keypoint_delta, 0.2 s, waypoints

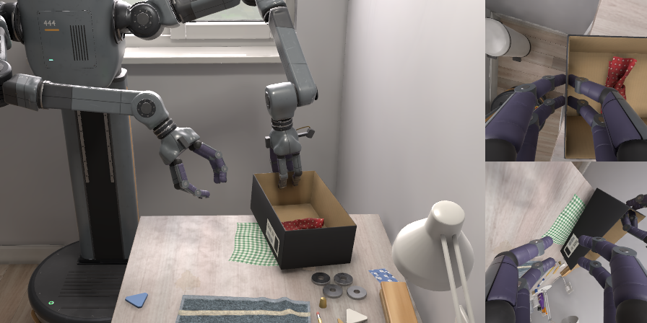R -90 768 1462, 60 78 -17, 69 -41 60, 44, tips 22 -32 176, 22 31 176, -22 31 176, -22 -31 176. L 127 838 1620, 10 99 5, 24 2 -97, 0, tips 22 9 176, 22 -8 176, -22 -8 175, -22 8 175. Camera 1687, 0 43 90, 100 1 0

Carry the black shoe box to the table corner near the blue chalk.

R519505501497502497504499502t500500500i500500499m500500499r500500499 L461499493498501501496501500t500484492i500525487m500521490r500479489
